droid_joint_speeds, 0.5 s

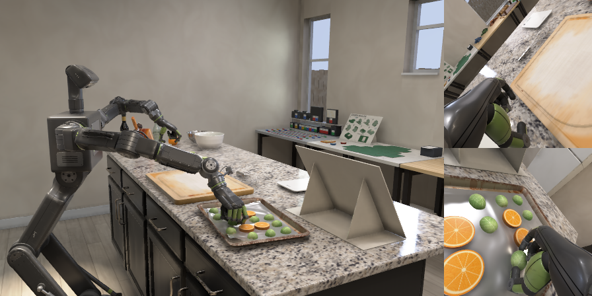R joints 92 38 -123 42 -98 48 -118, 664 -489 10, -1 0 -100, 71 -70 -1, 19, tips 16 22 107, 17 69 108, 6 44 66, -10 42 59, -22 41 53. L joints 132 72 -120 129 75 -69 58, 429 278 179, 0 1 -100, -100 1 0, 29, tips 16 -16 107, 16 -78 107, 7 -44 74, -10 -41 66, -21 -39 59. Torso joints 453. Base. Camera 469 -1796 534, 11 98 -18, 99 -12 0

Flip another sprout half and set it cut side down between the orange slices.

[-0.04, -0.02, 0.01, -0.04, 0.00, -0.02, 0.00, 0.74, -0.001, -0.013, 0.002, -0.004, 0.018, 0.002, 0.000, 0.000, 0.000, 0.000, 0.000, 0.000, 0.000, 0.000, 0.000, -0.01, -0.01, 0.00, -0.01, 0.00, 0.00, 0.01, 0.70, 0.000, 0.000, 0.000, 0.000, 0.000, 0.000, 0.000, 0.000, 0.000, 0.000, 0.000, 0.000, 0.000, 0.000, 0.000, 0.000, 0.000, 0.000, 0.000]
